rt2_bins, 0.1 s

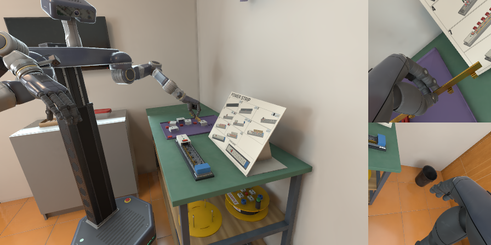R 322 -260 313, 0 0 -100, 98 17 0, 96, tips 15 -12 123, 21 106 124, 4 106 125, -13 107 122, -28 104 102. L 408 435 125, 10 10 -99, -72 -68 -14, 0, tips 15 -41 124, 24 -52 125, 6 -52 125, -10 -42 56, -22 -42 51. Base. Camera 911 -516 454, -50 80 -33, 86 51 -6

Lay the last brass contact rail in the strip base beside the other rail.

0 128 128 128 128 128 128 0 128 128 128 128 128 128 128 128 128 128 128 128 128 128 128 132 109 128 128 130 128 255 128 128 128 128 128 128 128 128 128 128 128 128 128 128 128 128 128 128
